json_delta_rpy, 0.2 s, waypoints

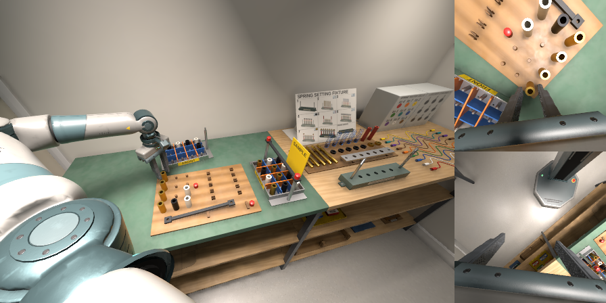R 444 -274 329, 0 0 -100, 0 100 0, 128. L 362 595 59, 0 0 -100, -99 -16 0, 38. Base. Head 37 39. Camera 122 53 603, 62 47 -63, 60 -80 0

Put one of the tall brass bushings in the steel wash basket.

{"right": {"position": {"x": -0.1, "y": 0.2, "z": 0.1}, "rotation": {"roll": 0.0, "pitch": -0.1, "yaw": 0.0}}, "left": {"position": {"x": -1.2, "y": 0.2, "z": -0.2}, "rotation": {"roll": -0.3, "pitch": 0.0, "yaw": -0.3}, "grip": 0.12}, "base": {"forward": -0.2, "left": 0.1, "turn_left": 0.0}}
